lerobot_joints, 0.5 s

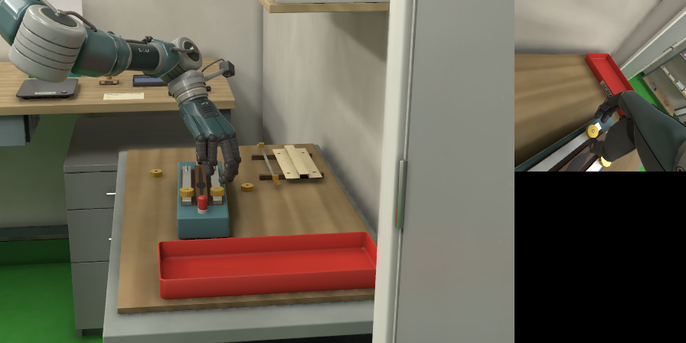R joints 57 56 -82 108 32 -92 115, 507 -284 107, 0 0 -100, 52 -85 0, 34, tips 15 22 124, 23 72 125, 6 71 125, -10 40 66, -22 39 59. Torso joints 792. Base. Camera 415 -1785 623, 10 94 -32, 99 -11 0
{"j1.pos": 56.8, "j2.pos": 56.1, "j3.pos": -81.6, "j4.pos": 107.5, "j5.pos": 32.0, "j6.pos": -91.9, "j7.pos": 114.7, "grip.pos": 36, "thumb_x.pos": 14.7, "thumb_y.pos": 22.1, "thumb_z.pos": 123.9, "index_x.pos": 23.4, "index_y.pos": 71.7, "index_z.pos": 125.0, "middle_x.pos": 6.5, "middle_y.pos": 71.5, "middle_z.pos": 125.0, "ring_x.pos": -9.9, "ring_y.pos": 39.9, "ring_z.pos": 65.6, "little_x.pos": -21.7, "little_y.pos": 39.2, "little_z.pos": 59.3, "t1.pos": 791.9, "forward.pos": 0.0, "left.pos": 0.0, "turn_left.pos": 0.0}

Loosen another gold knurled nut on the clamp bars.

{"j1.pos": 55.8, "j2.pos": 54.3, "j3.pos": -81.0, "j4.pos": 104.6, "j5.pos": 33.4, "j6.pos": -95.0, "j7.pos": 119.0, "grip.pos": 36, "thumb_x.pos": 14.8, "thumb_y.pos": 21.5, "thumb_z.pos": 123.9, "index_x.pos": 23.4, "index_y.pos": 71.5, "index_z.pos": 125.0, "middle_x.pos": 6.5, "middle_y.pos": 70.8, "middle_z.pos": 125.0, "ring_x.pos": -9.9, "ring_y.pos": 40.0, "ring_z.pos": 65.8, "little_x.pos": -21.5, "little_y.pos": 39.2, "little_z.pos": 59.3, "t1.pos": 791.8, "forward.pos": 0.0, "left.pos": 0.0, "turn_left.pos": 0.0}
